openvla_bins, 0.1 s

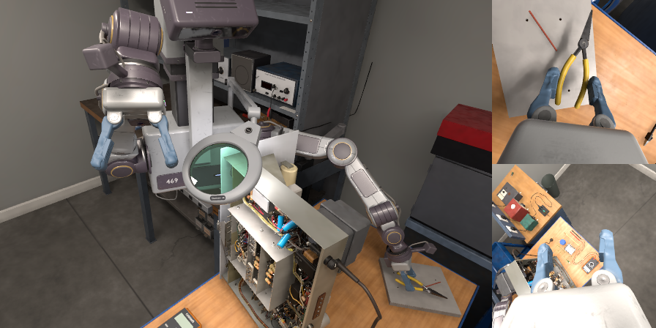R -140 -5 397, 8 97 -21, -99 4 -17, 72. L 503 355 952, 44 87 22, -48 44 -76, 43. Base. Camera 841, 5 -85 -53

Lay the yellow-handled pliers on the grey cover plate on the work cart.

128 128 128 128 128 128 255 129 133 131 128 128 128 116 128 128 128
